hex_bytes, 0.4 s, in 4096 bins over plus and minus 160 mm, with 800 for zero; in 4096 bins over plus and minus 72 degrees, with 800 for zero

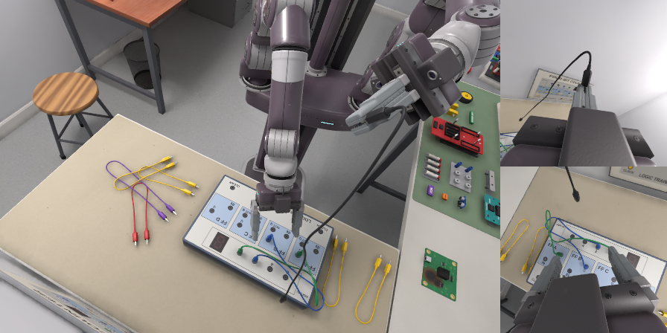R 142 641 242, 7 82 -57, -99 0 -13, 90. L 163 228 227, -77 18 -62, -63 -42 65, 3. Base. Camera 806, 10 83 55, 99 -12 0

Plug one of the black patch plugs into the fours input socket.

8008008008008008000AB800800800800800800FF2800800800
